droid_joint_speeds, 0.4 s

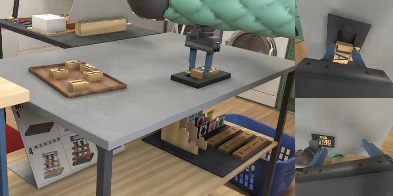R joints 126 63 -107 114 -70 98 -130, 657 -353 314, 0 0 -100, 0 -100 0, 110. L joints 94 18 -99 113 -90 81 163, 598 -124 36, 0 0 -100, 93 -37 0, 50. Torso joints 545. Base. Camera 331 1151 404, 31 -88 -35, -93 -35 8

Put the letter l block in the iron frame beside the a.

[-0.01, 0.01, -0.01, 0.01, -0.01, -0.01, 0.00, 0.00, -0.01, -0.01, -0.03, -0.01, -0.02, -0.02, 0.02, 0.42, 0.011, 0.000, 0.000, 0.000]
